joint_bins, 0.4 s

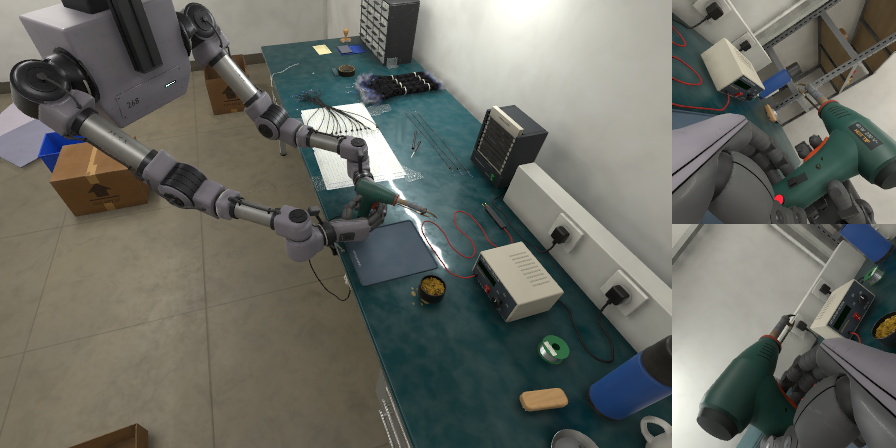R joints 44 -14 46 78 -50 6, 682 118 923, -11 99 3, 99 11 -8, 38, tips 15 21 124, 23 76 125, 5 71 125, -12 41 56, -27 39 52. L joints 30 9 62 96 -53 11, 670 127 881, 9 -99 7, -99 -8 11, 30, tips 16 -24 124, 22 -69 126, 5 -68 125, -13 -68 121, -31 -62 109. Torso joints 400. Base. Camera 968 -539 1603, -35 59 -73, 86 51 0

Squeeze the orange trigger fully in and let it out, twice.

128 128 128 128 128 128 111 128 115 130 128 134 129 128 135 129 128 128 129 128 128 129 128 128 128 128 128 128 40 128 128 128 128 128 128 128 128 128 128 128 128 128 128 128 128 128 128 128
